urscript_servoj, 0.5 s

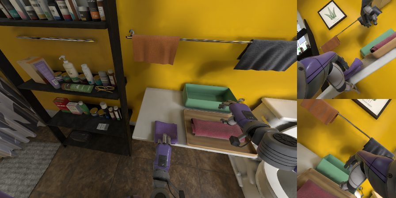R joints 72 82 -75 130 -14 -48 97, 510 -287 157, 55 0 -84, 84 1 55, 44, tips 15 17 124, 24 76 125, 6 77 125, -10 40 66. L joints 14 8 -54 101 -96 -55 92, 390 -38 13, 77 0 -64, -64 0 -77, 44, tips 15 -17 124, 24 -76 125, 6 -77 125, -10 -40 66. Torso joints 410. Base. Head 9 45. Camera 174 13 533, 70 11 -70, 16 -99 0
servoj([1.2603, 1.4237, -1.3021, 2.2645, -0.2501, -0.8366, 1.6956]) # right
rq_move(138) # right
set_thumb([0.015, 0.017, 0.124]) # right
set_index([0.024, 0.076, 0.125]) # right
set_middle([0.006, 0.077, 0.125]) # right
set_ring([-0.010, 0.040, 0.066]) # right
servoj([0.2465, 0.1380, -0.9485, 1.7597, -1.6681, -0.9579, 1.6096]) # left
rq_move(138) # left
set_thumb([0.015, -0.017, 0.124]) # left
set_index([0.024, -0.076, 0.125]) # left
set_middle([0.006, -0.077, 0.125]) # left
set_ring([-0.010, -0.040, 0.066]) # left
set_torso([0.410])
set_base([0.000, 0.000, 0.0000])
set_head([0.1607, 0.7790])

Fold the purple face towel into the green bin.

servoj([0.2512, 0.1355, -0.9453, 1.7570, -1.6633, -0.9540, 1.6071]) # left
rq_move(165) # left
set_thumb([0.015, -0.023, 0.124]) # left
set_index([0.024, -0.071, 0.125]) # left
set_middle([0.006, -0.072, 0.125]) # left
set_head([0.1631, 0.7789])
